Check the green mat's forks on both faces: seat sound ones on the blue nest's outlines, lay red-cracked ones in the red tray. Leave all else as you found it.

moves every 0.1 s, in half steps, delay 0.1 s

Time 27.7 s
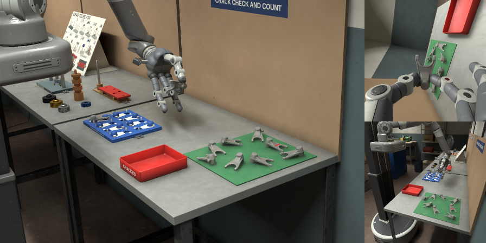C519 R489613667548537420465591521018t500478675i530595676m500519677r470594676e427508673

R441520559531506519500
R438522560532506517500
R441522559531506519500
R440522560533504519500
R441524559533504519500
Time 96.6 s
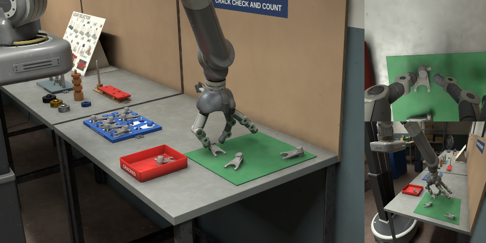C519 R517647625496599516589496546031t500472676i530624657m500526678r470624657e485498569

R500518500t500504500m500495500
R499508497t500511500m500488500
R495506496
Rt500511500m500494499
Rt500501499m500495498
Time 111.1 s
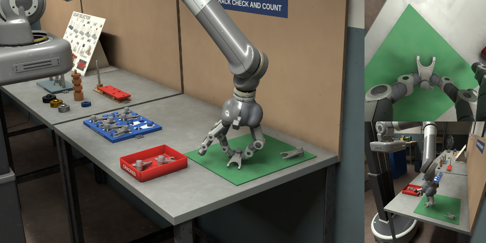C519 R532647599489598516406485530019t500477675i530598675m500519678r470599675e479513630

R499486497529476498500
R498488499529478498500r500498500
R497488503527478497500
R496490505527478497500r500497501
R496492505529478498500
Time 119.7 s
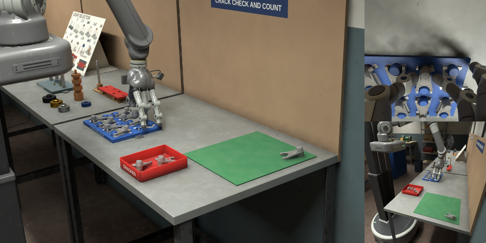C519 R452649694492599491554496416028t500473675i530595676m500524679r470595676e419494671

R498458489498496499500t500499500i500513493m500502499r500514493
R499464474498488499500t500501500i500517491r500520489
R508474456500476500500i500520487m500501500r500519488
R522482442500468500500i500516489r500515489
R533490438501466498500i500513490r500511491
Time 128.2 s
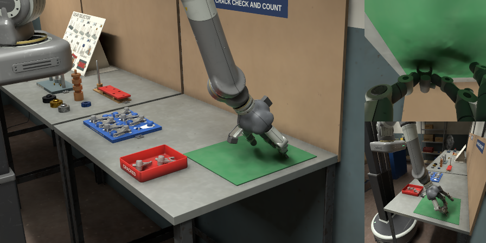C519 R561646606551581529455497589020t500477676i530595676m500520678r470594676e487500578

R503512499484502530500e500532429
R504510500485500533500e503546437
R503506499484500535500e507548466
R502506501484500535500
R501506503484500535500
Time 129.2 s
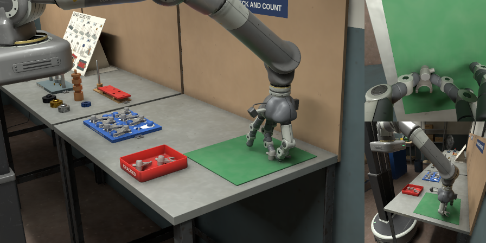C519 R561650605492600501458496591019t500477676i530595676m500519678r470594676e492524576

hold
R498502499497500501500
hold
hold
R495484502
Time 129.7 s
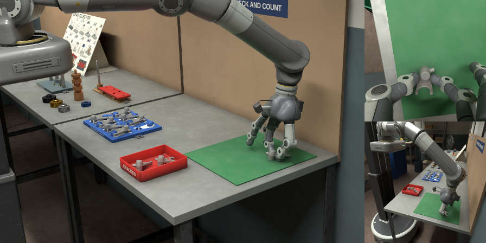C519 R561650605485599497458496591019t500477676i530595676m500519678r470594676e492529582

R488466508
R471456521501498498500
R450460536501498496500
R433470547502498494500
R423480554503496497500
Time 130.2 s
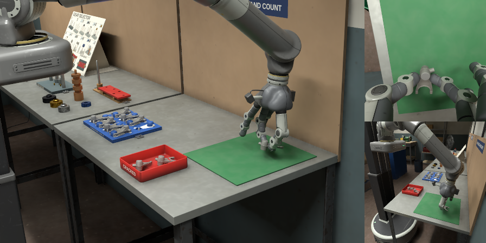C519 R554643610486599497458497590019t500477676i530595676m500519678r470594676e491516580

R420486557503496497500
R420490557501498496500
R417492558501498496500e487456516
R417494558503498497500
R418494556503496497500
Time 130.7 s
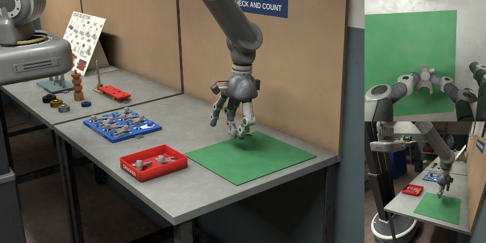C519 R532639626491600499455497589019t500477676i530595676m500519678r470594676e487499582

R418496556503496497500
R419498559
R420498557501498496500
R420496557501496496500
R418498556503496497500
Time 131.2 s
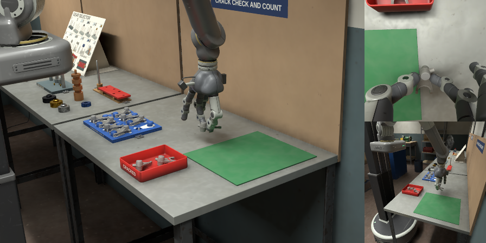C519 R510639642495600501452497588019t500477676i530595676m500519678r470594676e482488594

R417500558503496497500
R418500556503498497500
R418500556503498497500
R420500557501496496500
R417502558501496496500
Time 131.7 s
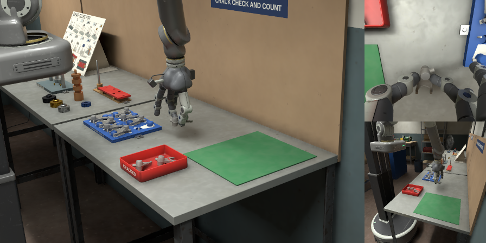C519 R487639658499600504450496586019t500477676i530595676m500519678r470594676e474481613

R419504559503496497500e449488583
R418506556503496497500e441492585
R421510553501498496500e431494589
R432516549502498494500e430502587
R444522538e431510578
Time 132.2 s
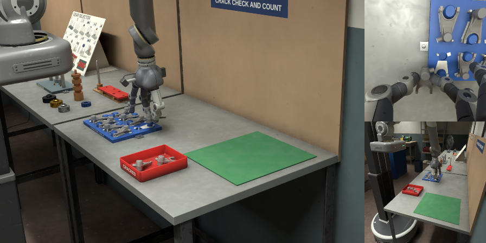C519 R464640674502600506447496585019t500477676i530595676m500519678r470594676e458478637

R466528521503498499500e446518563
R486528509503498499500e466520543
R497518503501498498500e485514522
Re495504507
hold
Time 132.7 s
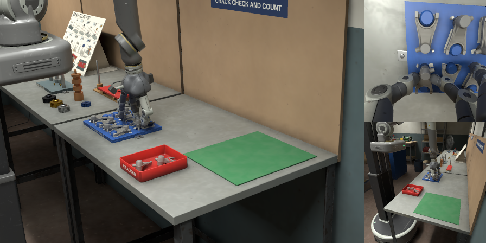C519 R456647680504600507446496584019t500477676i530595676m500519678r470594676e446482652

hold
R499502497501500498500
R499506497503500497500
R498506499
R500506500501500498500t500506498m500490497
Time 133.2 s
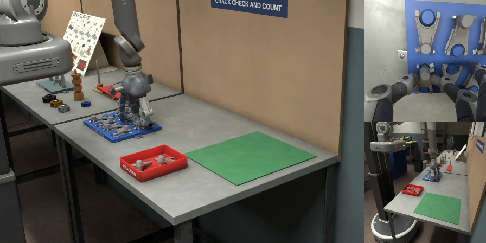C519 R456648680506599508445496584019t500477676i530595676m500519678r470594676e442483655

R503506499t500502499m500497499
R502504501t500499500m500501500
Rt500497500m500502499
R502502501t500496500m500502499
Rt500495501m500502500
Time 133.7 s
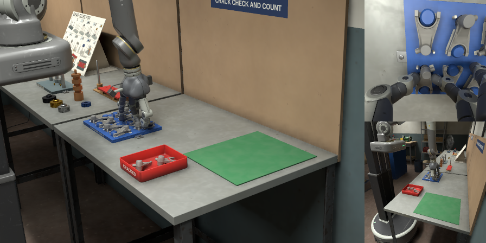C519 R456649680507599508445497584022t500477675i530595676m500522678r470594676e440483657

Rm500502500
Rt500495501
hold
R501498498t500494501m500501500
R501482498t500494501m500501500
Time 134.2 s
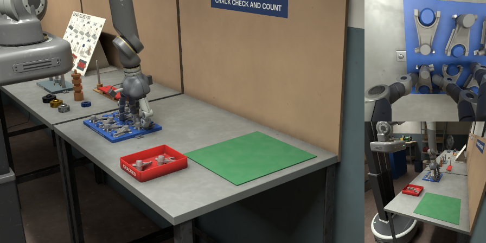C519 R456649680507599509445496584028t500473675i530595676m500524678r470594676e440483657

R501460498t500498500i500506497m500502500r500506497
R499438497t500501500i500517491r500516491
R498424495t500497500i500520489m500506500r500517491e534442423
R494414489t500489500i500519488m500513500r500516490e529434413
R489410483t500487500i500513490m500514500r500513491e512432414
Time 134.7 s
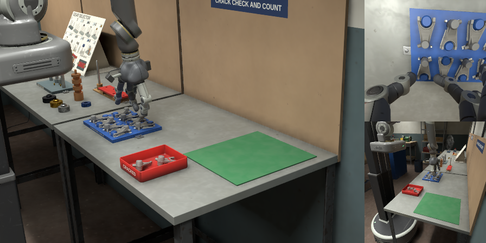C519 R456633679507599509445496584037t500469676i530613667m500528678r470610668e444472645

R482418476i500509493r500512491
R477436472t500495500
R480454475i500503497r500504496
R486470480
R494486489r500501499
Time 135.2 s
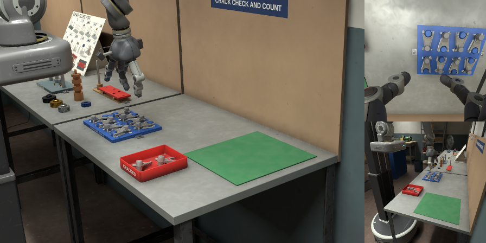C519 R451615672507599509445496584060t500458676i530624658m500541678r470623658e442457627

hold
hold
hold
hold
hold
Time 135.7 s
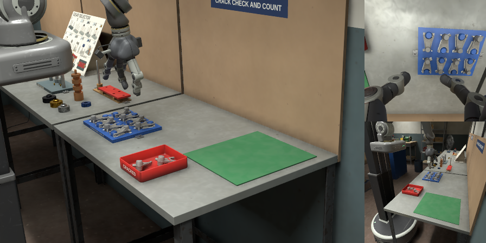C519 R450614671507599509445496584060t500458676i530624657m500541678r470625657e442455625

hold
hold
hold
hold
hold
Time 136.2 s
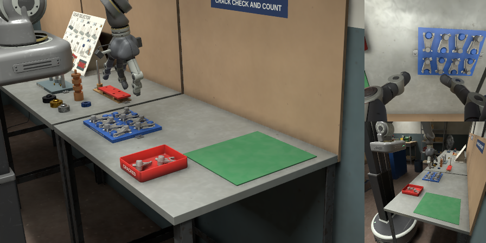C519 R450614671507599509445496584060t500458676i530624657m500541678r470625657e442455625

done
